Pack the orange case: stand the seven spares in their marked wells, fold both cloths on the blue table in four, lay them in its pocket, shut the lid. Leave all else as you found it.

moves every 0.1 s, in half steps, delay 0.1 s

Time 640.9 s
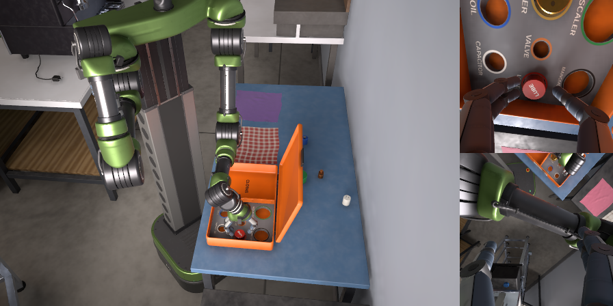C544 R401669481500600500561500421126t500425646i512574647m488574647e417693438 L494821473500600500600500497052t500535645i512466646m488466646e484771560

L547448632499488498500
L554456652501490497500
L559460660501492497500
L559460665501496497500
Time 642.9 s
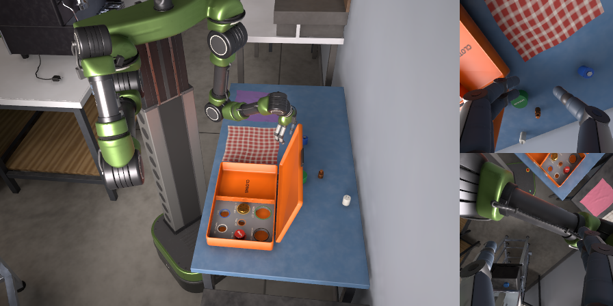C544 R401669482500600500561500421126t500425646i512574647m488574647e416694438 L550797581500600498561502579053t500536645i512466646m488465646e473778606

L603564621499436503500
L608568613503446501500
L601572598506458499500
L579572572506472499500
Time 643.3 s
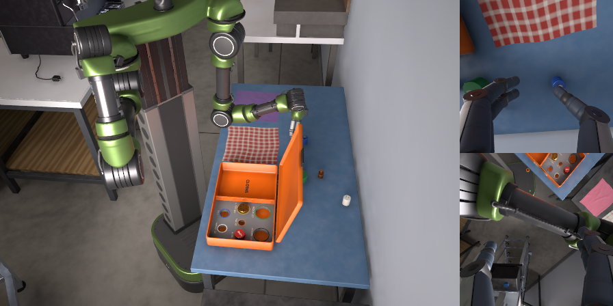C544 R401669482500600500561500421126t500425646i512574647m488574647e416694438 L564806597499600496534504594053t500536645i512466646m488465646e480779600

L551564547506484499500
L527546523
L512524512503496498500
hold
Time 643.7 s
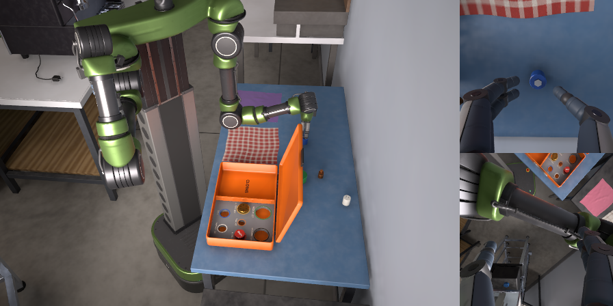C544 R401669482500600500561500421126t500425646i512574647m488574647e416694438 L574816606499600499522501598053t500536645i512466646m488465646e487780599

hold
hold
L501512502t500496500i500504500m500504500
L501524502t500495500i500505500m500505500
